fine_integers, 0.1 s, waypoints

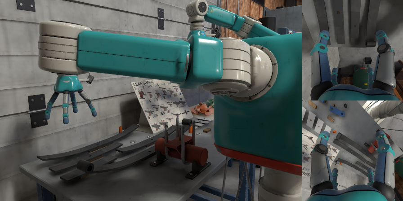R 397 -133 372, 0 0 -100, 0 100 0, 126, tips 0 -73 123, 72 0 123, 0 72 123, -72 0 123. L 513 394 215, 0 -1 -100, -60 -80 1, 126, tips 0 73 123, 73 0 123, 0 -73 123, -73 0 123. Base. Camera -187 711 381, 71 -68 -17, -70 -72 -3
39732,-13285,37192,-1,-31410,-17,12610,0,-7256,12322,7237,0,12328,0,7239,12327,-7238,0,12328,51310,39385,21486,29725,-9872,-2,12610,0,7273,12312,7278,0,12309,0,-7280,12308,-7279,0,12309,0,0,0

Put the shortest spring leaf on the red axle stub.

39842,-13244,37165,2,-31404,-1,12610,0,-7253,12323,7235,0,12329,0,7235,12329,-7235,0,12329,51238,39514,21492,29732,-9857,21,12610,0,7273,12311,7281,0,12307,0,-7281,12308,-7281,0,12308,-123,100,-161
